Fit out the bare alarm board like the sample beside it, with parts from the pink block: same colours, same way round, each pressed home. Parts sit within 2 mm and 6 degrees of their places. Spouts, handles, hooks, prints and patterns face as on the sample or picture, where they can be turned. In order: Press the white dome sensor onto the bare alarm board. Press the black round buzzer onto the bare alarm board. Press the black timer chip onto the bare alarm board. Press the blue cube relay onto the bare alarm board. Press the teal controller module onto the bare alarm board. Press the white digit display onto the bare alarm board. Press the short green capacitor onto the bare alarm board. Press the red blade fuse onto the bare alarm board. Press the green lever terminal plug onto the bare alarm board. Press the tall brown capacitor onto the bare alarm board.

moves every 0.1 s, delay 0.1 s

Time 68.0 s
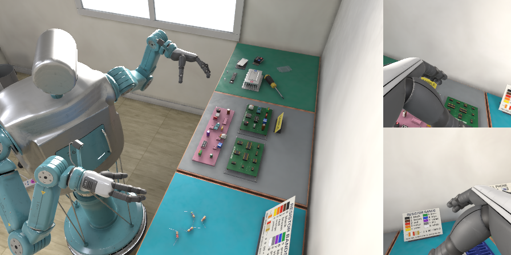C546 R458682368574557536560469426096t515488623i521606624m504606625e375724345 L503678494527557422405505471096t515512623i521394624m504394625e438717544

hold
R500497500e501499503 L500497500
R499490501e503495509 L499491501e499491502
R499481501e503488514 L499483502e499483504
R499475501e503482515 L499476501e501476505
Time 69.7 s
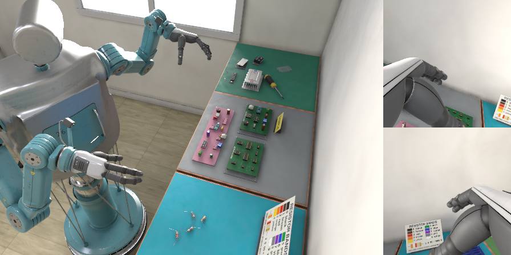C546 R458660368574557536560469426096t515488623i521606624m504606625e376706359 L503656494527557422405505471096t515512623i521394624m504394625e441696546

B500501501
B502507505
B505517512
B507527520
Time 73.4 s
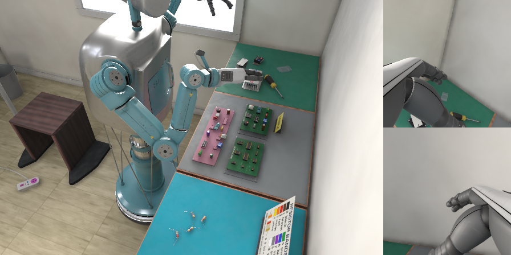C546 R548661470551558564586469460096t515490624i523601625m506604625e478706425 L537656603557557441425505434096t515512623i521394624m504394625e458695624

R499519504494487505500t500515501i501488500m500488500e493495479
R498527505491482506500t500513500i501490500m500488500
R498533506489479507500t500512500i500489500m500488500
R498535506488478506500t500513500i500489500m500488500
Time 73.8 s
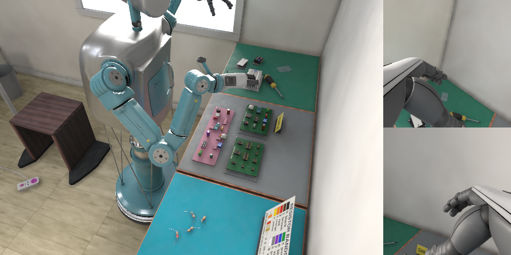C546 R547672472530569565595473485065t515507624i524585626m506588625e475704416 L537656602557557441425505434096t515512623i521394624m504394625e458695624

R497535507488478505500t500513500i500489500m500488500
R497536508487478504500t500511500i500494500m500488500
R497536508487479503500t500503500i500494500m500495500
R497536508487479501500t500502500i500496500m500495500
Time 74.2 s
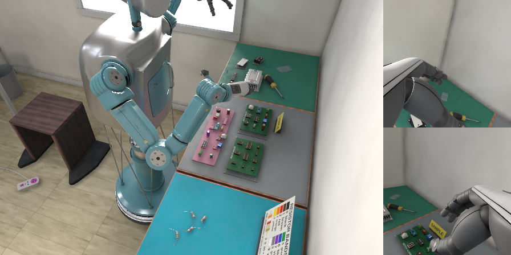C546 R545685474509581559596478516041t515519624i524575626m506575625e473703413 L537656602557557441426505434096t515512623i521394624m504394625e458695624

R497536508487478500500t500499500i500498500m500499500
R497536508486478499500t500508499i499496499m500495499
R496536508486478498500t500502500i500499500m500499500
R495536509487478497500t500505499i500497499m500497499
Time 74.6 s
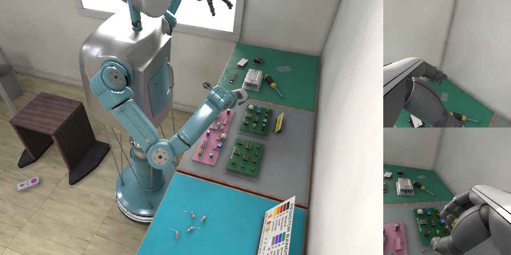C546 R543701477493590542586484548033t515523624i523571625m506571625e475701412 L537656602557557441426505433096t515512623i521394624m504394625e458695624

R495537509487478495500t500499500i500501500m500501500
R495537509487479494500i500501500
R495537509488479493500
R494536509489478492500
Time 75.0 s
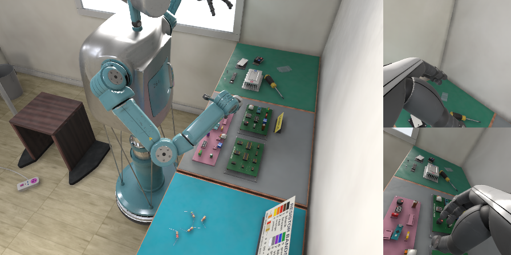C546 R541717480490597522566490575033t515523624i524571625m506571625e476701414 L537656602557557441426505433096t515512623i521394624m504394625e458695624

R494536508490478492500
R494531507491481492500
R495525506493484493500
R497516504496489495500
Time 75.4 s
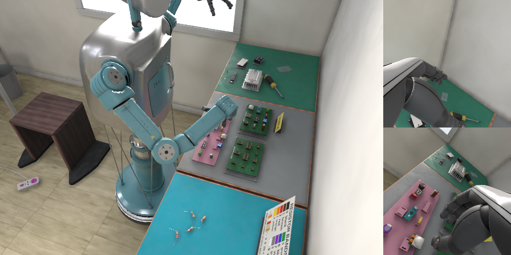C546 R539731482497600506540496592034t515523624i524571625m506571625e477702417 L537656602557557441426505434096t515512623i521394624m504394625e458695624

R498508502498494497500
hold
R500501500
hold
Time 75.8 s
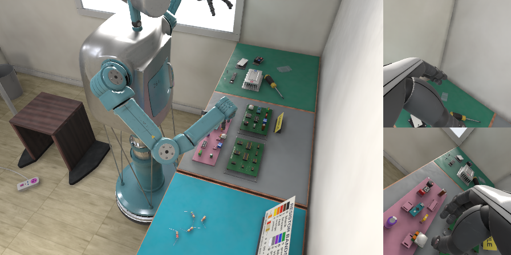C546 R538734483501600503533497594034t515523624i524571625m506571625e476703418 L537656602557557441425505434096t515512623i521394624m504394625e458695624

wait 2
R500501500
R500505500
R500513500
R499521499
R499524499500501499500
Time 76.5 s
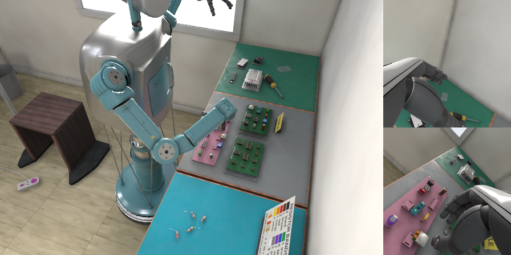C546 R538738483501600503533497594034t515523624i524571625m506571625e475705418 L537656603557557441426505434096t515512623i521394624m504394625e458695624

R499523499
R500516499
R500510499
R500504500
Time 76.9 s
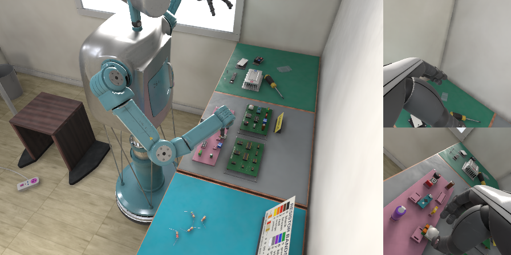C546 R538746483501600503533496594034t515523624i524571625m506571625e473707419 L537656602557557441426505434096t515512623i521394624m504394625e458695624

hold
hold
R500500500
R500502500499500500500
R500504501
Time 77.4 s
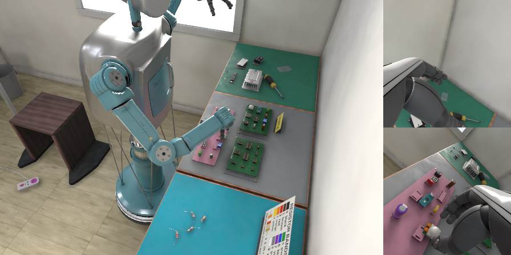C546 R538746483501600503533497594034t515523624i524571625m506571625e473707419 L537656602557557441425505434096t515512623i521394624m504394625e458695624

R500505501
R500506501
R500506500
R500505500
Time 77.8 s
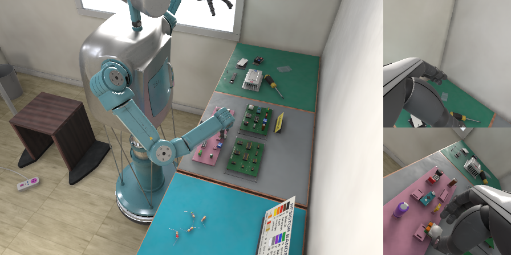C546 R538749483501600502533497594034t515523624i524571625m506571625e472708420 L537656602557557441426505434096t515512623i521394624m504394625e458695624

R500505500
R500506500
R500506500
R500505500
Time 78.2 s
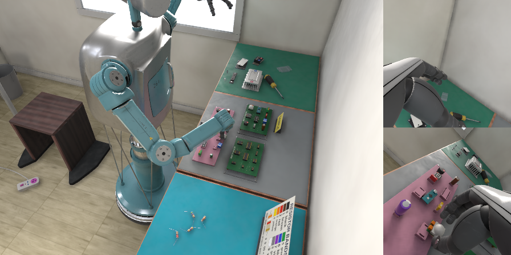C546 R538751483501600502533497594034t515523624i524571625m506571625e472708420 L537656602557557441426505434096t515512623i521394624m504394625e458695624

R500505500
R500505500
hold
hold
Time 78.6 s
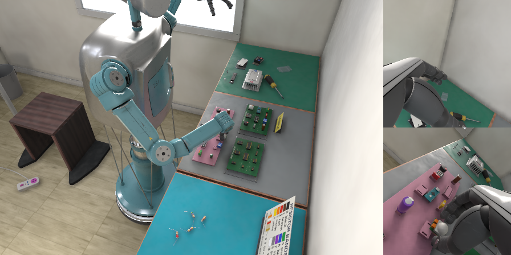C546 R538753483501600502533497594034t515523624i524571625m506571625e472709420 L537656602557557441425505434096t515512623i521394624m504394625e458695624

hold
Rt500504500i500496500m500496500
hold
Rt500504500i500496500m500496500
Rt500503500i500496500m500496500
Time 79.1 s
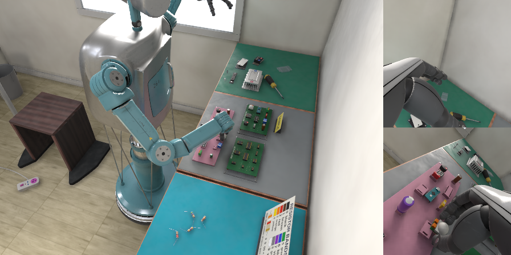C546 R538753483501600502533497594027t515526624i524568625m506568625e472709421 L537656602557557441425505434096t515512623i521394624m504394625e458695624

Rt500503500i500496500m500496500
Rt500503500i500496500m500496500
Rt500503500i500495500m500496500
Rt499500500i500499500m501500500
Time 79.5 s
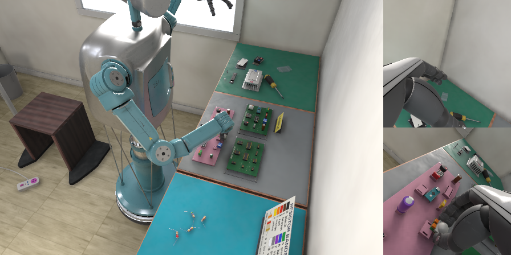C546 R538753483501600502533497594021t515528624i524564625m506564625e472709421 L537656602557557441425505434096t515512623i521394624m504394625e458695624

Rt500509498i499497499m500497499
Rt502518494i499493497m500493496
Rt503523492i499490496m499490495
hold
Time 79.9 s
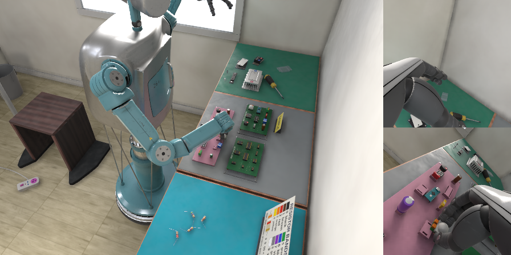C546 R538753483501600502533497594018t515530624i523563625m506564625e472709421 L537656602557557441425505434096t515512623i521394624m504394625e458695624

Rt502521493i498488497m499489496
hold
hold
hold
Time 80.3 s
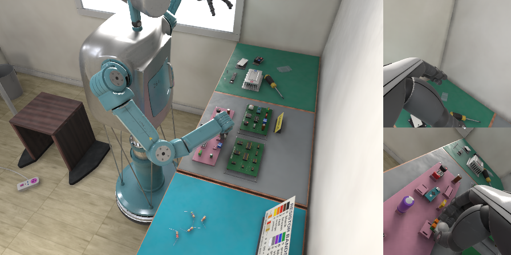C546 R538753483501600502533497594017t516530624i524563625m506563625e472709420 L537656602557557441426505434096t515512623i521394624m504394625e458695624

R500499500
R500497500
R500494500
R500490500
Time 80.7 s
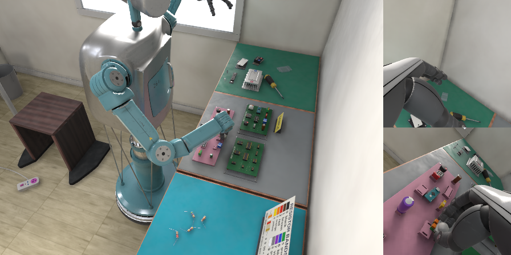C546 R538752483501600502533497594017t516530624i523563626m506563625e472708420 L537656602557557441426505434096t515512623i521394624m504394625e458695624

R501483499
R501479499500502500500
R502484498500507500500
R505492497500514500500
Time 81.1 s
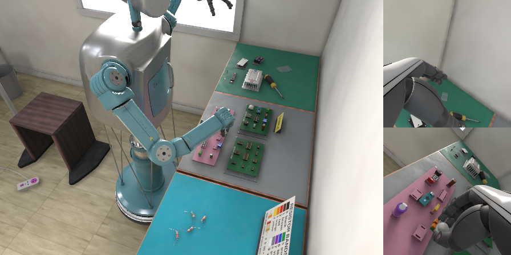C546 R538745483502600502535497593017t516530624i523563626m506563625e473707419 L537656602557557441425505434096t515512623i521394624m504394625e458695624

R509497494500524500500
R513499492500533500500
R515500491500539500500
R516501490500541500500
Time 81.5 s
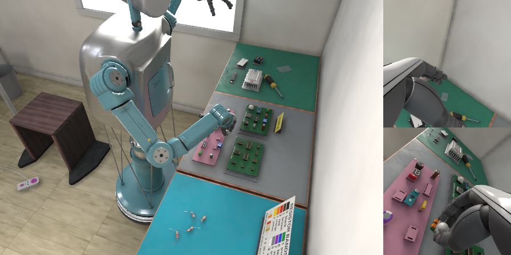C546 R542744480502600502562498578017t515530624i523563626m506563625e470709419 L537656602557557441425505434096t515512623i521394624m504394625e458695624

R516501490499542499500
R516503490499542499500
R516505490499543499500
R516507490499542500500
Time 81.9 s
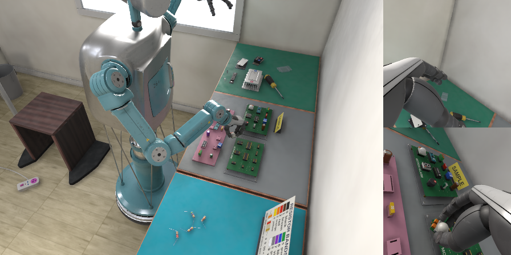C546 R548744476503600500595497530017t515530624i523563626m506563625e467714427 L537656602557557441426505433096t515512623i521394624m504394625e458695624

R515506491499537500500
R512506492499531500500
R507505495499521500500
R504503498499511500500e506497507
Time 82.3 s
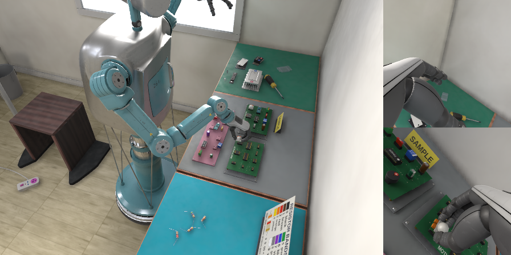C546 R555747472502600498596498473017t516530624i523563626m506563625e470716442 L537656603557557441426505433096t515512623i521394624m504394625e458695624

R502501499499504500500
hold
hold
hold
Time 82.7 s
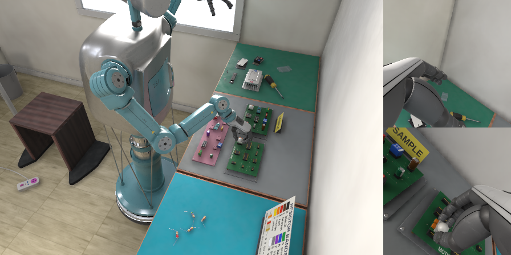C546 R556748471502600497594497467017t516530624i523563626m506563625e471716442 L537656602557557441425505434096t515512623i521394624m504394625e458695624

R500500501500500499500t503531487i498483493m500486494
R500502501t504536483i497481492m499484492
R500503500501500499500t504537483i497480492m499482492
R500504500501500499500
R499504500
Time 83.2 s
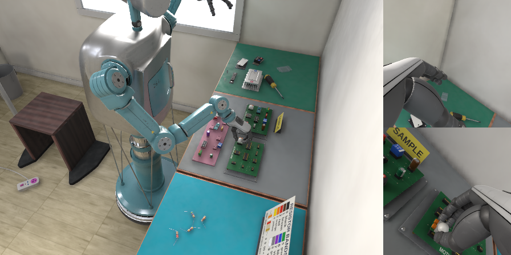C546 R556748472503600497594496467017t515530624i524562625m506562625e470716442 L537656603557557441425505434096t515512623i521394624m504394625e458695624

R499504500
R499505500
Rt506538482
hold
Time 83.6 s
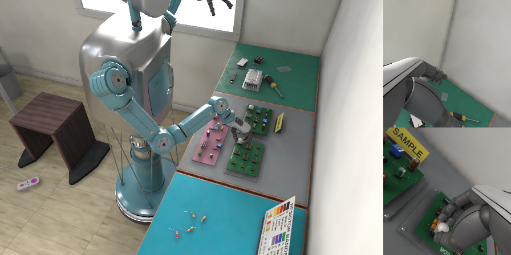C546 R556749472504600498594495467016t514530624i524561625m507562625e470716442 L537656603557557441425505434096t515512623i521394624m504394625e458695624

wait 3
R499505500
R498507500
R498509500
R497511501
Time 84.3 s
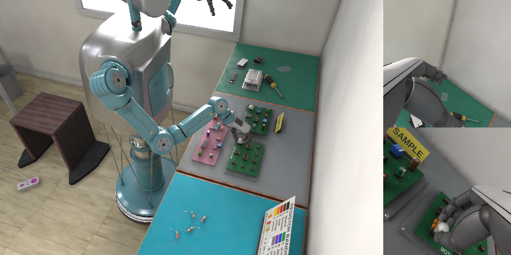C546 R556749472505600498594495467016t515531624i524561625m507562625e469717442 L537656603557557441426505434096t515512623i521394624m504394625e458695624

R497513501
R497515501
R496517501
R496519501
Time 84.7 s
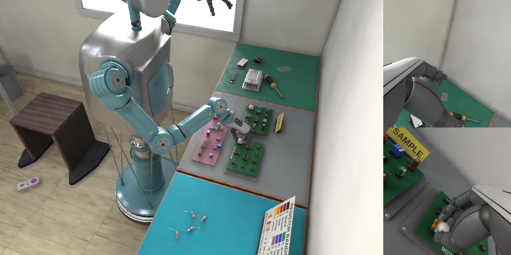C546 R556750472506600498594494467016t515531624i524562625m506562625e469717442 L536656602557557441425506434096t515512623i521394624m504394625e458695624

R496517501
R501500500500500501500
hold
R501499500
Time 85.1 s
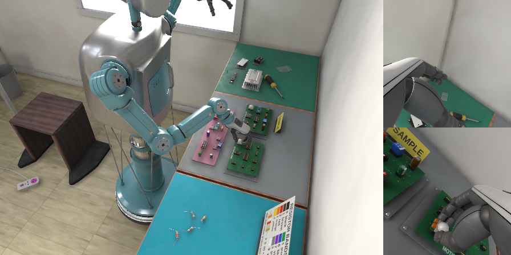C546 R556750472505600498594495467016t515531624i524562625m506562625e469717442 L537656602557557441425505434096t515512623i521394624m504394625e458696624

R500499500500500500500
hold
hold
R500499500500500501500t502522492i498489496m499490495
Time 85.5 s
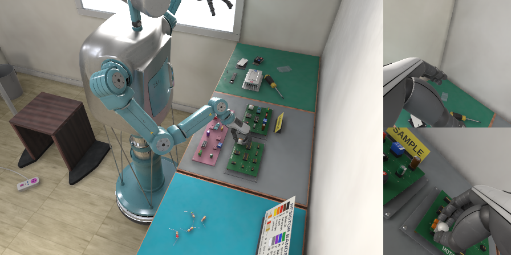C546 R556750472505600498594495467016t515531624i524562625m507563625e469717442 L537656603557557441426505434096t515512623i521394624m504394625e458695624

Rt500502500i500499500m500499500
R499499500t500499500i500501500m500501500
R499499500t500499500i500501500m500501500
Rt500499499i500502499m500502499
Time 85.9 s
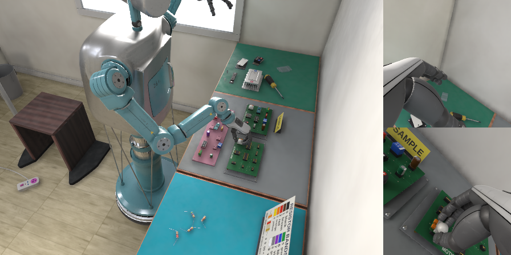C546 R556750472504600498594496467021t515529624i525564626m507565626e469717442 L537656602557557441425505434096t515512623i521394624m504394625e458695624

Rt500498499i500502499m500502499
Rt500494500i499506500m500506500
Rt500496500i499505500m500504500
Ri499503500
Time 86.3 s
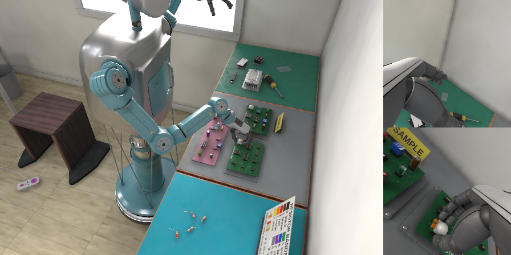C546 R555750472504600498594496467029t515525624i524568625m507569625e469717442 L537656602557557441425505434096t515512623i521394624m504394625e458695624

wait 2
R500499500
hold
R500498500
R500496500
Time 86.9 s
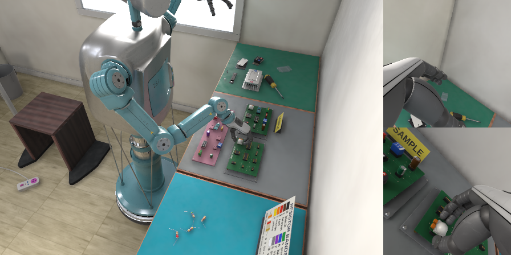C546 R555749472504600498594496467031t515524624i524570625m507570625e469717442 L537656602557557441426505434096t515512623i521394624m504394625e458695624

R500492500
R500487500
R500481501500499500500
R499481506500497500500
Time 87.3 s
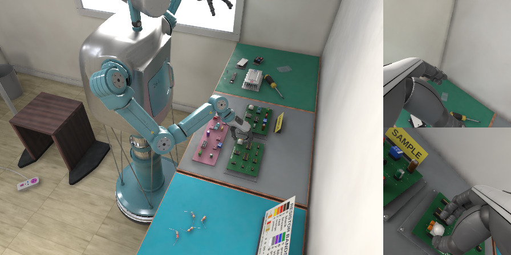C546 R555746472504600498594495467031t515524624i524570625m507570625e470716442 L537656602557557441425505434096t515512623i521394624m504394625e458695624

R495487514500494500500
R490494527500490501500e503498500
R485499541500484501500e504497498
R482500550500480501500e505497501
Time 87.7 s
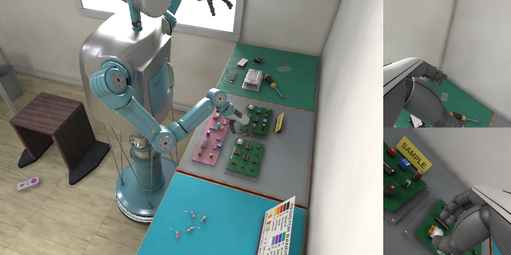C546 R553741478504600498597496475031t515524624i524570625m507570625e471715443 L537656602557557441425505434096t515512623i521394624m504394625e458695624

R480500555501478501500e508494501
R479499557501477501500e517487498
R479500557501477502500e525480495
R479501556501478502500e529475498
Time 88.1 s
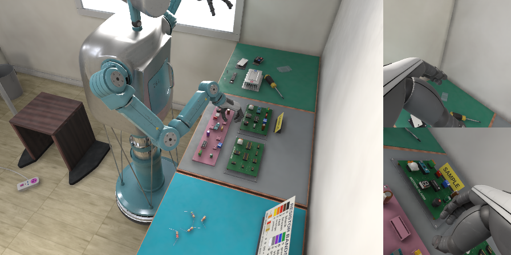C546 R544740503503600499599497509031t515524624i524570625m507570625e478710442 L537656603557557441426505434096t515512623i521394624m504394625e458695624

R480500554501478502500e529473504
R482501548501480501500e525475509
R486504537501485501500e518480510
R492509524501491501500e510488508
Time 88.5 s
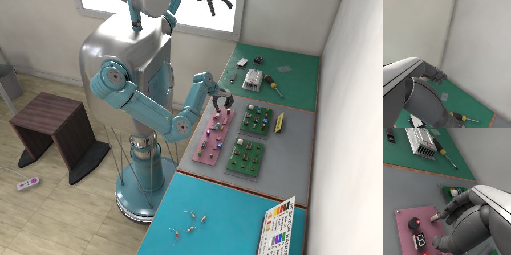C546 R536741522502600500593498536031t515524624i524570625m507570625e487702444 L537656603557557441426505433096t515512623i521394624m504394625e458695624

R496515511501495501500e502498505
R498517504e497504502
R500513500
R500508500
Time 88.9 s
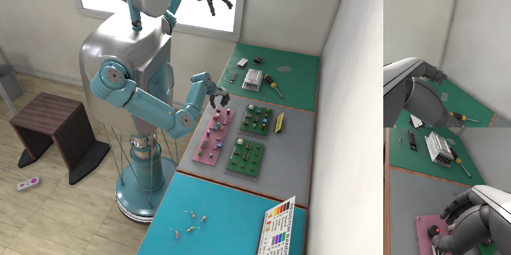C546 R534746528500600500590499544031t515524624i524570625m507570625e489700447 L537656602557557441425505434096t515512623i521394624m504394625e458695624

hold
hold
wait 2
R501500500
R502500500500501499500
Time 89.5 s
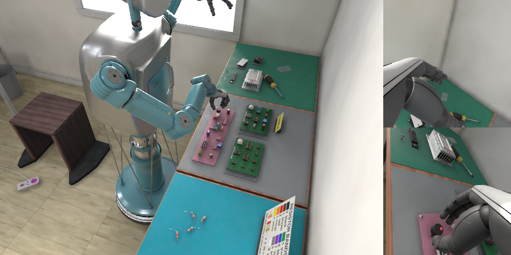C546 R534748528501600501590499544031t515524624i524570625m507570625e488701447 L537656602557557441425505434096t515512623i521394624m504394625e458695624

R502500500
R501502500
R501503500
R500504500
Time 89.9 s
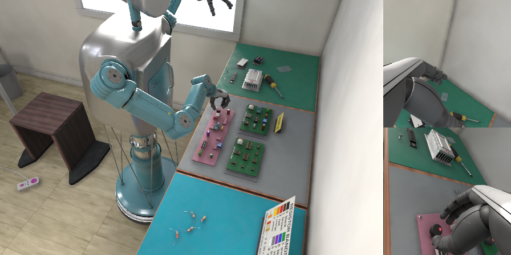C546 R534749528501600501590498543031t515524624i524570625m507570625e488701447 L537656603557557441426505434096t515512623i521394624m504394625e458695624

R500505500
R500506500
R500506500
R500505500
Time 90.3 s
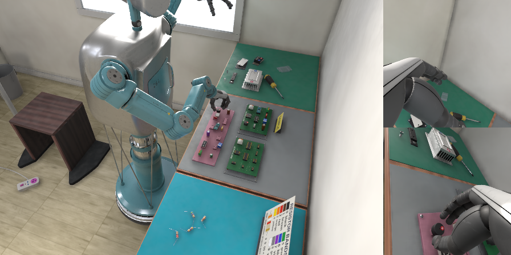C546 R534751528501600501590498543031t515524624i524570625m507570625e487702447 L537656602557557441426505434096t515512623i521394624m504394625e458695624

R500505500
R500504500
R500503500
hold
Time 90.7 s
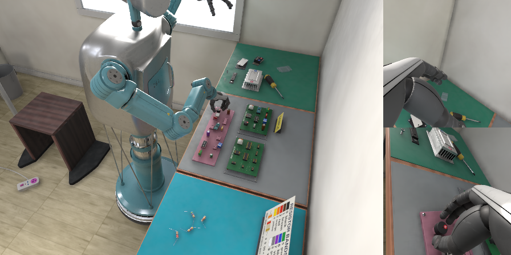C546 R534753528501600501590498543031t515524624i524570625m507570625e487702448 L537656602557557441426505434096t515512623i521394624m504394625e458695624

R500500500
hold
Ri500499500m500498500
Rt500503500i500496500m500496500
Rm500496500
Ri500496500m500496500
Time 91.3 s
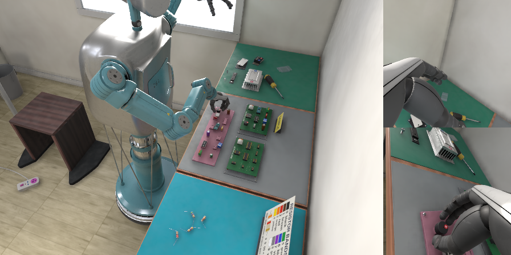C546 R534753528501600501590498543027t515525624i524568625m507567625e487702448 L537656602557557441425505434096t515512623i521394624m504394625e458695624

Rt500502500i500496500m500496500
Rt500502500i500496500m500496500
Ri500496500m500496500
Rt500503500i500496500m500496500
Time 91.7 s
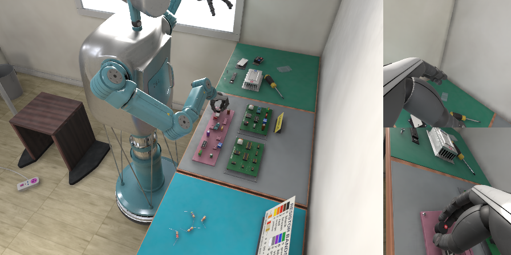C546 R534753528501600501590498543020t515528624i524563625m507562625e487702448 L537656602557557441425505434096t515512623i521394624m504394625e458695624

Rt500503501i500496500m500495500
Rt500500501i500501500m500501500
Rt501506499i499497499m500497499
Rt501515495i499493497m499493496
